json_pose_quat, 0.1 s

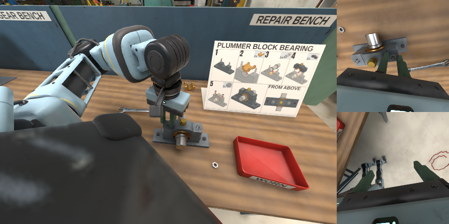R 310 -381 255, 0 0 -100, 0 -100 0, 110. L 347 231 106, 0 0 -100, -31 95 0, 24. Base. Head 46 47. Camera 185 58 403, 47 50 -73, 72 -69 0
{"right": {"position": [0.310, -0.381, 0.255], "rotation": [0.000, 1.000, 0.000, 0.000], "gripper": 0.110}, "left": {"position": [0.347, 0.231, 0.106], "rotation": [0.001, 0.156, -0.988, -0.001], "gripper": 0.024}, "base": [0.000, 0.000, 0.000], "head": [0.808, 0.815]}

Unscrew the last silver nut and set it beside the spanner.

{"left": {"position": [0.346, 0.231, 0.106], "rotation": [-0.002, -0.070, -0.998, 0.002]}}
